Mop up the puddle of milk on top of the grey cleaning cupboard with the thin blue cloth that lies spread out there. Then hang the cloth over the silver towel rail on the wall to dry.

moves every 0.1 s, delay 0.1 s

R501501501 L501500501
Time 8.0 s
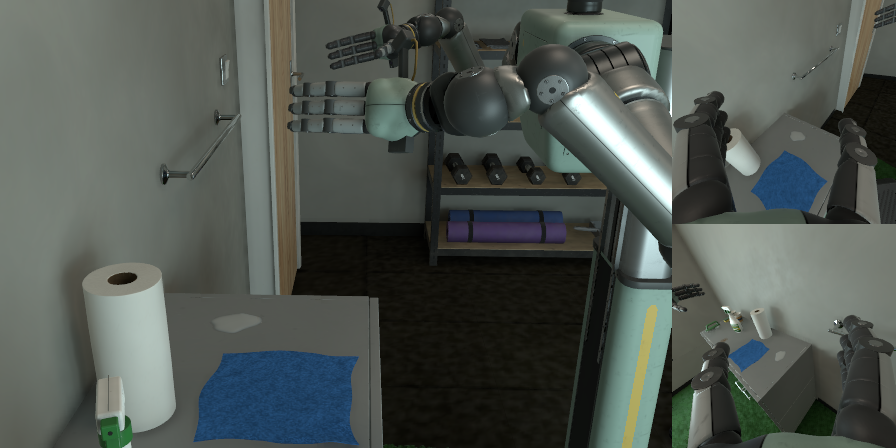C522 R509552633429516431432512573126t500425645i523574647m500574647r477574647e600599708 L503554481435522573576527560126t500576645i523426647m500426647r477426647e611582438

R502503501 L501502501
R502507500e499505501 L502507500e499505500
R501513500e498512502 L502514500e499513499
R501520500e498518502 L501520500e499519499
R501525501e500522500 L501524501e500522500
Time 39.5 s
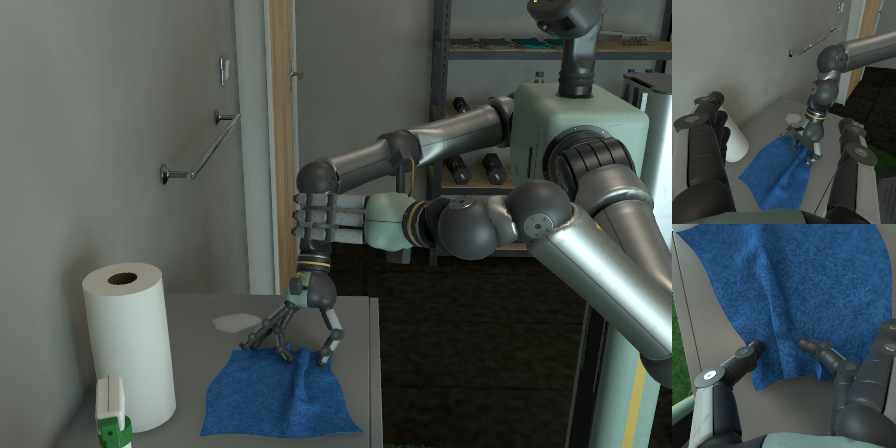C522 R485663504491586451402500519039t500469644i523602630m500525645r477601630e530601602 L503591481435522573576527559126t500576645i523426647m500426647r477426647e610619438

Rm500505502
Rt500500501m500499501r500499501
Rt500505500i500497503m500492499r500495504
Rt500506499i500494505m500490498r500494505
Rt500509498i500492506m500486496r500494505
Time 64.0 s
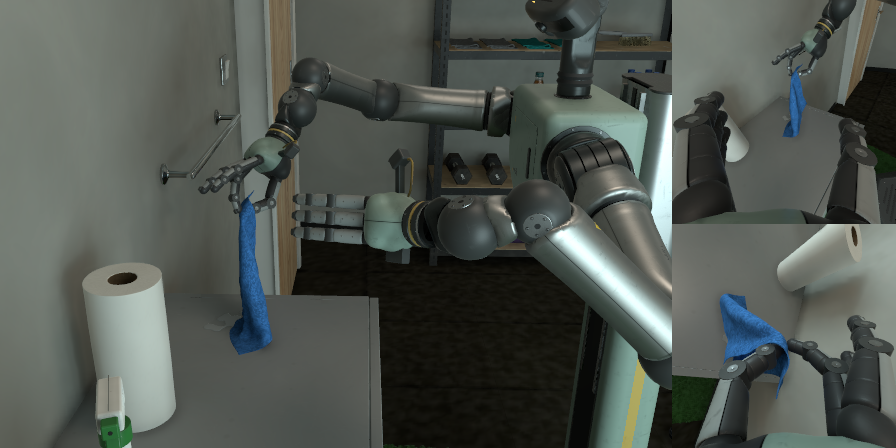C522 R455609544459567439430434474000t500493644i523577646m500510645r477578645e523582650 L503591481435522573576527560126t500576645i523426647m500426647r477426647e610620438

R484485487497513498500t500515492m500476487
R489490491498509499500t500514493m500478489
R493493496499505499500t500512494i500500501m500481491r500499500
R497498499t500510495m500485493
hold
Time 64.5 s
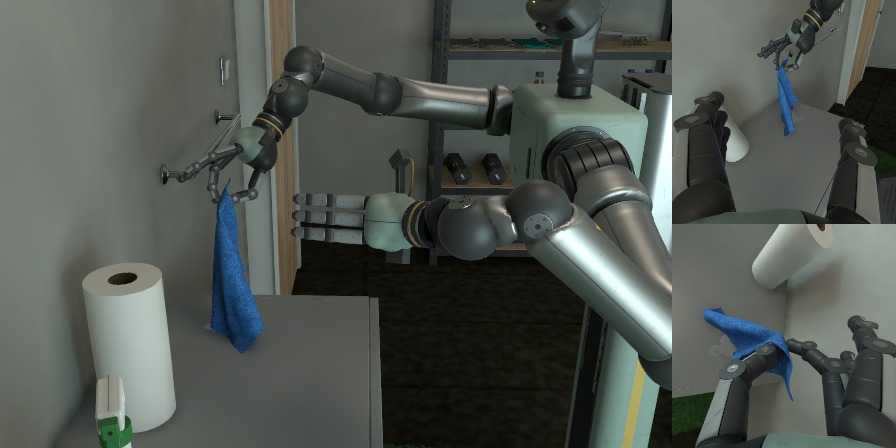C522 R447602539452567444424436489000t500493644i523578645m500509645r477577645e522576638 L503591481435522573576527560126t500576645i523426647m500426647r477426647e610620438

Rt500509496m500487494r500501500
R502500501500501501500
Ri500500499
hold
hold
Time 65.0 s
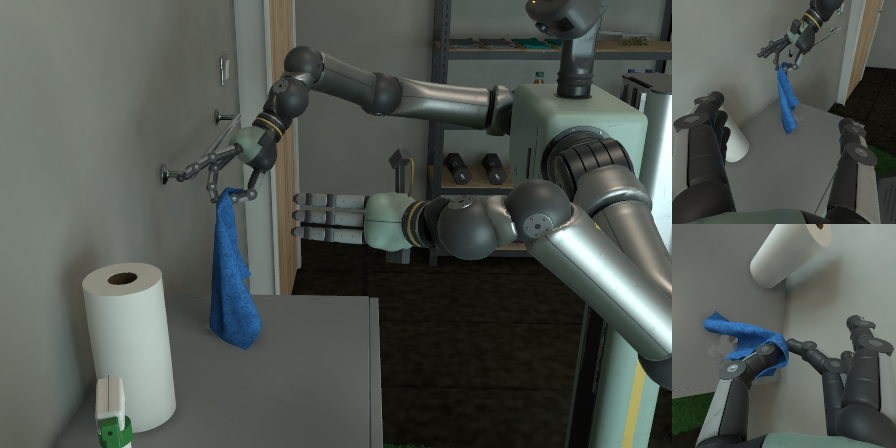C522 R447603538451567444424436490000t500493644i523577646m500509645r477578645e522576637 L503591481435522573576527559126t500576645i523426647m500426647r477426647e610620438

hold
hold
hold
hold
hold
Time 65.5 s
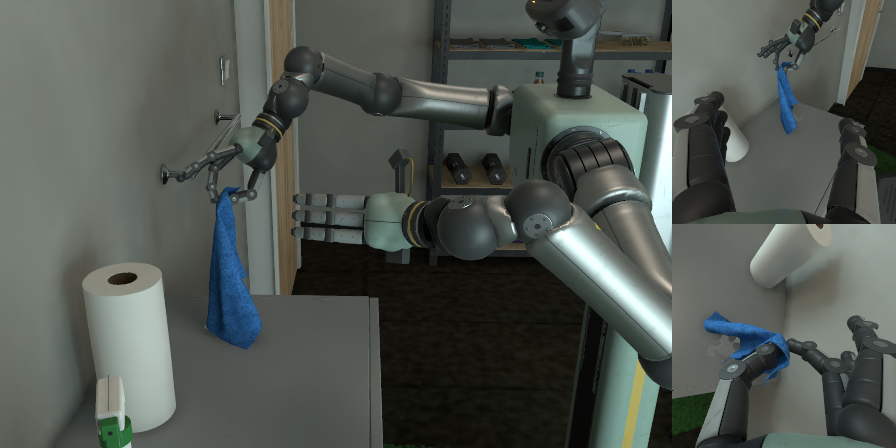C522 R447603539451567444424436490000t500493644i523577645m500509645r477578645e522576637 L503591481435522573576527559126t500576645i523426647m500426647r477426647e610620438

hold
hold
hold
hold
hold
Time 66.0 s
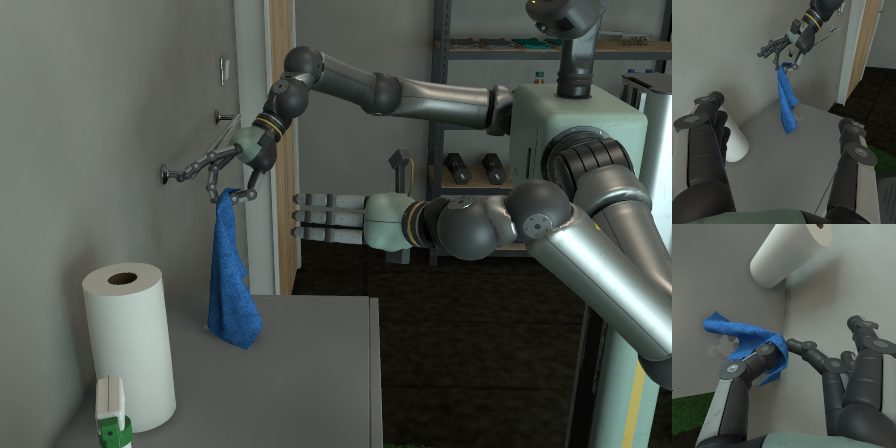C522 R447603539451567445424436490000t500493644i523577645m500509645r477578645e522576637 L503591481435522573576527559126t500576645i523426647m500426647r477426647e610620438

hold
hold
hold
hold
hold
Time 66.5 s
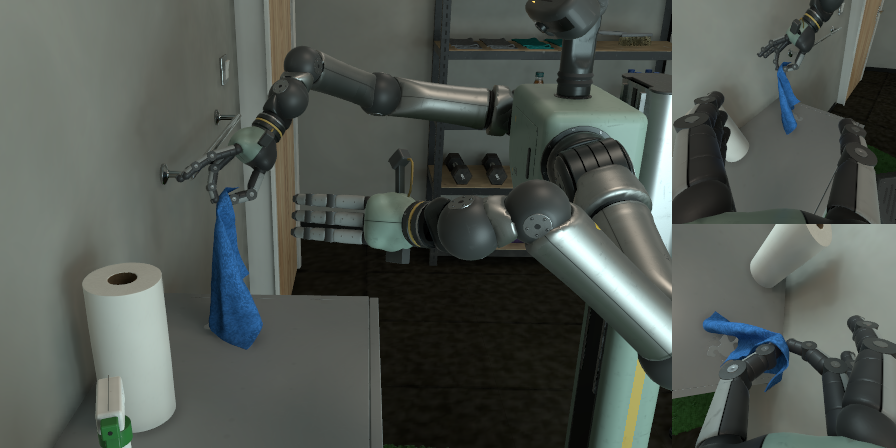C522 R447603539451567444424436490000t500493644i523577645m500509645r477578645e522576637 L503591481435522573576527559126t500576645i523426647m500426647r477426647e610620438

R502510501501500498500
R503522501501502497500e499504497
R504536501502503495500
R504546502503504493500
R505552502504505493500
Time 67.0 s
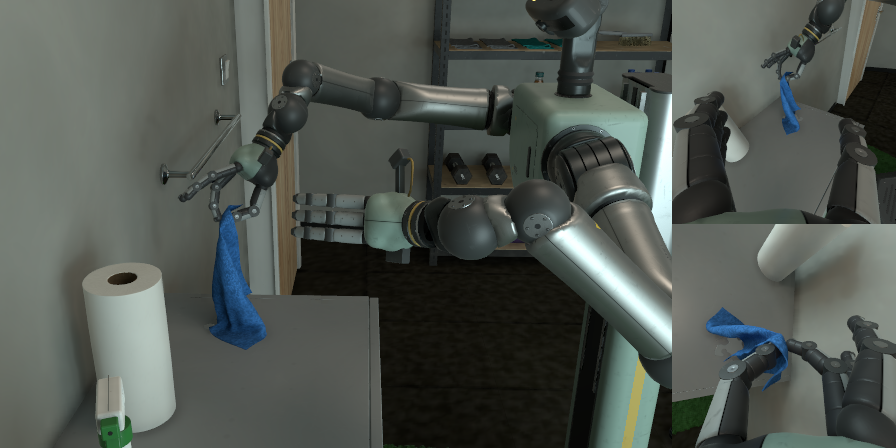C522 R448614539453571448420441490000t500493644i523577645m500509645r477578645e522579637 L503591481435522573576527559126t500576645i523426647m500426647r477426647e611619438

R505553502504505493500 L501500501
R505555503504505492500
R505553502504505492500
R504548502503504494500e501515486
R503541501502503495500e501512486
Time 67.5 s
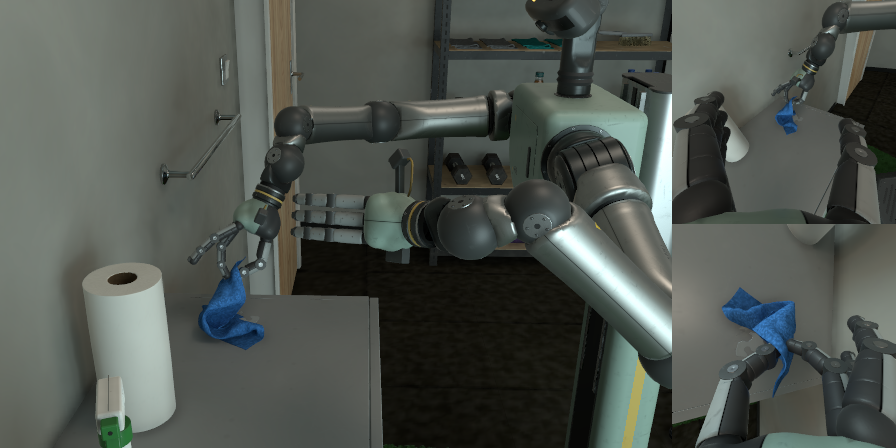C522 R450643540460581458412453494000t500493644i523577645m500509645r477578645e522591630 L503591481435522573576527560126t500576645i523426647m500426647r477426647e611619438

R503534502502502497500e501511489
R502529501501501498500
R496524501
R491520500
R490513494
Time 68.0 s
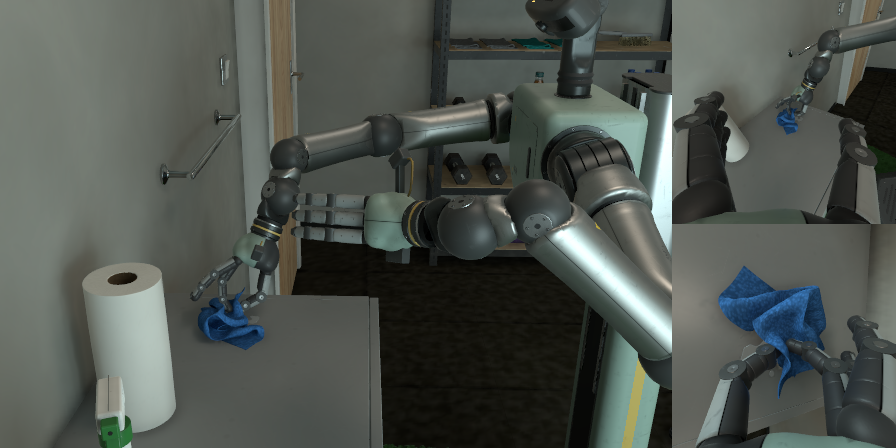C522 R448659540462584461410457495000t500493644i523577645m500509645r477578645e523597626 L503591481435522573576527559126t500576645i523426647m500426647r477426647e610619438

R494505487
R507500486
R520500491
R525500502
R524500513
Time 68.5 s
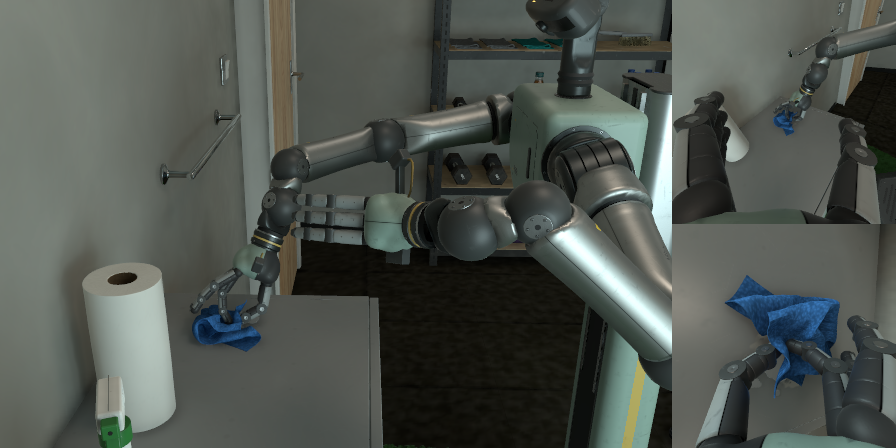C522 R451662534462584461410457495000t500493644i523577645m500509645r477578645e524599621 L503591481435522573576527560126t500576645i523426647m500426647r477426647e610619438

R516500522t500511495m500485493
R505500525e499501524
R492501524t500510495m500487494e499496515
R483501519
R477500509
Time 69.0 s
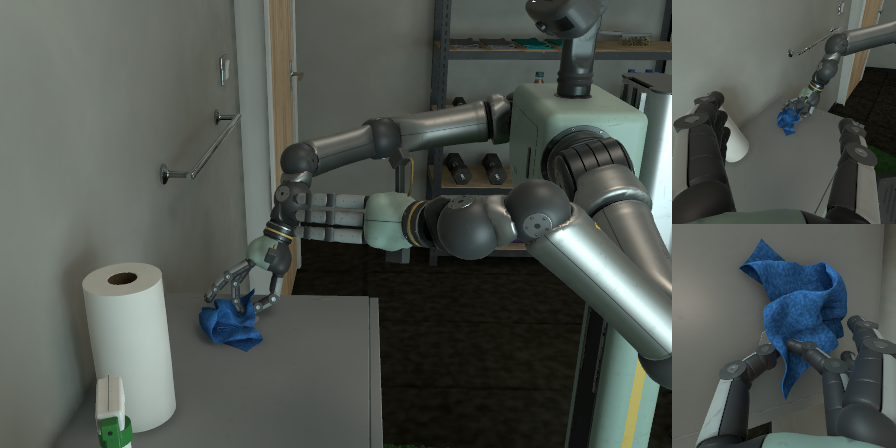C522 R453662545462584461410457495000t500493644i523577645m500509645r477578645e523601635 L503591481435522573576527559126t500576645i523426647m500426647r477426647e610619438

R475500499
R480501488
R486500480
R495499476
R504500475
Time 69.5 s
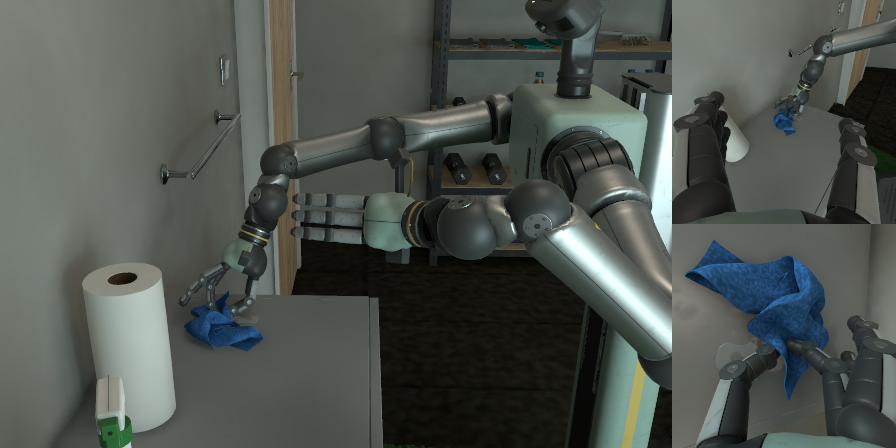C522 R443662540463584460410458495000t500493644i523577645m500509645r477578645e523598621 L503591481435522573576527560126t500576645i523426647m500426647r477426647e610620438

R514500478
R521500484
R526500493
R528500501e497506523
R526500511e496504527
